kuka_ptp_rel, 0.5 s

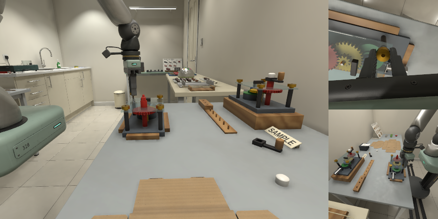R joints -35 19 5 121 -2 40 -156, 367 263 912, 0 0 -100, -29 96 0, 22. Torso joints 491. Base. Camera 451 -409 1029, 5 96 -28, 100 -6 -1

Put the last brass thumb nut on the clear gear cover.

PTP_REL {A1 0.00, A2 1.34, A3 0.05, A4 0.33, A5 -0.28, A6 -1.63, A7 0.27}
GRIP(0.1)
